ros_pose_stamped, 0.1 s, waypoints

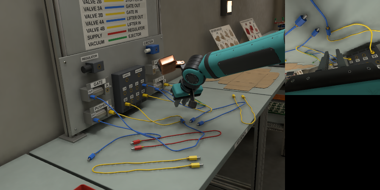R 705 210 80, 66 -4 -75, 6 100 -1, 23. Camera -236 702 472, 90 -31 -31, -35 -93 -7
pose: {position: {x: 0.7054, y: 0.2096, z: 0.0800}, orientation: {x: 0.027, y: 0.936, z: -0.013, w: 0.351}}
gripper: {position: 0.0227}

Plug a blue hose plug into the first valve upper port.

pose: {position: {x: 0.6752, y: 0.2146, z: 0.0580}, orientation: {x: 0.077, y: 0.933, z: -0.032, w: 0.350}}
